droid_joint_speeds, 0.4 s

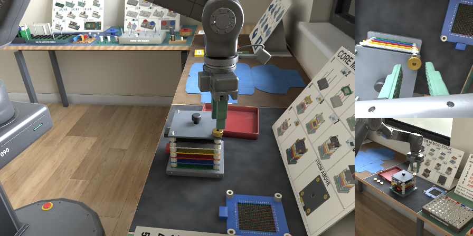R joints -10 57 55 0 69 167, 713 46 909, 0 0 -100, 39 -92 0, 35. Torso joints 453. Base. Camera 789 -516 1241, -26 83 -50, 96 27 -4

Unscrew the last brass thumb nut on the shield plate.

[0.00, 0.10, 0.04, 0.00, -0.13, 0.00, 0.68, 0.000, 0.000, 0.000, 0.000]
